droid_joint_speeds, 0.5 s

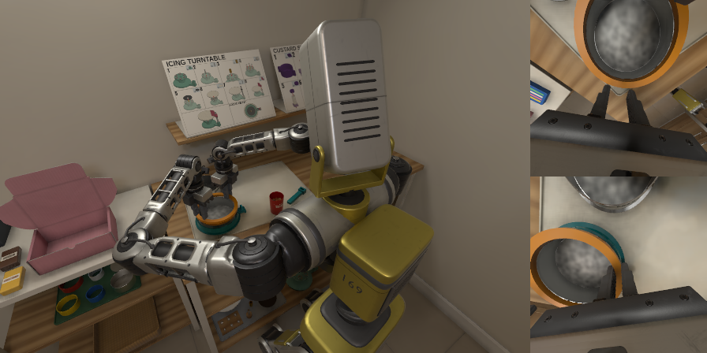R joints 93 -3 -108 50 -76 79 -150, 537 25 79, 0 0 -100, 37 -93 0, 11. L joints 73 37 -68 94 77 -102 -14, 474 173 108, 0 0 -100, -92 -39 0, 30. Torso joints 394. Base. Camera -177 374 725, 65 -49 -58, -62 -79 -2

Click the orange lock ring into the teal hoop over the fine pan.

[0.00, 0.00, 0.00, 0.00, 0.00, 0.00, 0.00, 0.80, -0.03, -0.01, -0.01, -0.01, -0.03, 0.03, 0.00, 0.73, 0.000, 0.000, 0.000, 0.000]
